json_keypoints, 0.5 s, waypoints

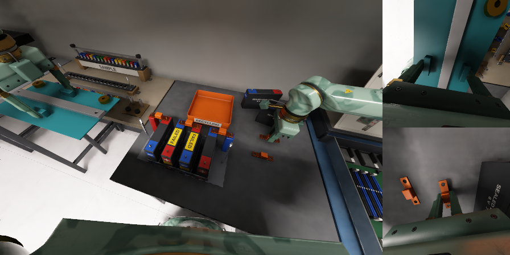R 463 -294 24, 0 0 -100, 97 -24 0, 17. L 421 420 208, 0 0 -100, 97 -24 0, 99. Base. Head 4 53. Camera 166 5 453, 60 4 -80, 7 -100 0
{"right": {"points": [463.9, -293.5, 144.4, 445.3, -289.2, 24.5, 481.3, -298.1, 24.3]}, "left": {"points": [421.0, 419.5, 327.7, 479.3, 405.2, 207.8, 363.5, 434.3, 207.5]}, "base": [0.0, 0.0, 0.000], "head": [0.068, 0.925]}

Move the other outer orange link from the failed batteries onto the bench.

{"right": {"points": [462.8, -293.5, 134.9, 437.4, -287.4, 14.9, 488.0, -299.9, 14.9]}, "left": {"points": [420.9, 418.8, 329.4, 474.5, 405.7, 209.7, 368.5, 432.3, 209.2]}, "base": [-0.1, 0.1, 0.000]}
